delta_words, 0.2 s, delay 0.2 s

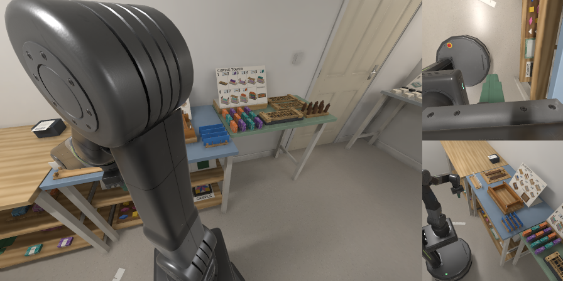R -310 485 337, 0 100 0, -26 0 97, 0. Base. Camera 1468, 0 62 78, 100 0 0

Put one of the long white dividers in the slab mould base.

R down 44 open 1 B500500500
